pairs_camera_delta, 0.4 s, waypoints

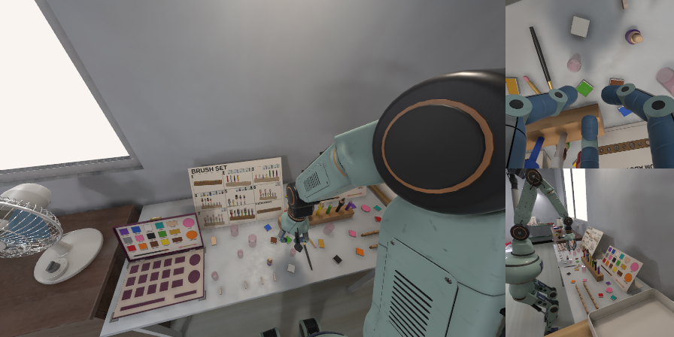R 142 256 635, 1 74 67, -82 -37 43, 29, tips 0 -22 146, 19 11 147, -20 11 146. Base. Camera 730, 0 -75 -67

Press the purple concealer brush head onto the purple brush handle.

position x=-74 y=+85 z=+14 rotation rx=+0.0 ry=+4.1 rz=+3.8 grip=-1 thumb thumb_x=+0 thumb_y=+0 thumb_z=+0 index index_x=+0 index_y=+0 index_z=+0 middle middle_x=+0 middle_y=+0 middle_z=+0
